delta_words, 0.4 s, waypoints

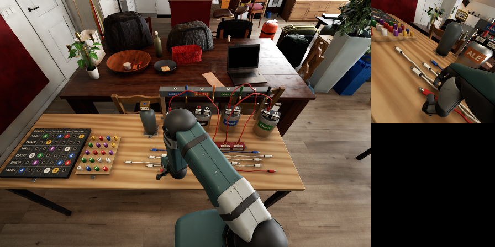R -134 916 433, -29 96 -4, -25 -3 97, 15, tips 17 26 107, 17 68 107, 6 43 74. Base. Camera 949, 0 76 65, 100 0 0

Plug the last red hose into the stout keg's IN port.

R left 1 down 11 tipaway 0 open 1t500500500i500500501m500500500
